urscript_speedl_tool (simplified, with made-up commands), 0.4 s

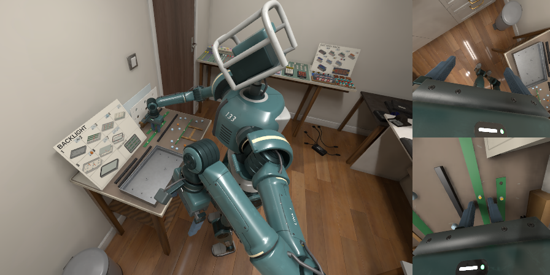R -295 865 961, 0 100 0, -95 0 32, 30. L -37 499 229, -20 97 -12, -50 0 86, 110. Base. Camera 884, 4 69 72, 100 -5 0

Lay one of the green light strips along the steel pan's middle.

right: speedl(in_tool([-0.002, 0.002, 0.011, 0.00, 0.00, 0.00]), a=5)
right: rq_move(186)
left: speedl(in_tool([0.000, 0.000, 0.000, 0.00, 0.00, 0.00]), a=5)
left: rq_move(0)
set_base([0.000, 0.000, 0.000])
